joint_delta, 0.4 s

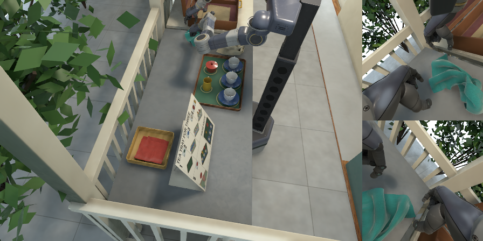R joints 42 77 -101 66 79 -37 -3, 639 -219 101, 4 -7 -100, 87 50 0, 37, tips 15 12 124, 15 83 126, 7 44 74, -10 41 66, -21 39 59. L joints 7 67 -93 78 34 -64 80, 533 -81 100, -2 -14 -99, -100 10 1, 33, tips 15 -14 125, 15 -80 126, 6 -43 74, -10 -40 66, -21 -39 59. Torso joints 633. Base. Camera -26 1399 1270, 24 -52 -82, -91 -42 0

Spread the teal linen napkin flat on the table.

R506452541453598496217488t500511499i500490499m500500497r500500498l500500498 L474493504421517574434498t500499500i500502500m500500499l499500500 B500500500
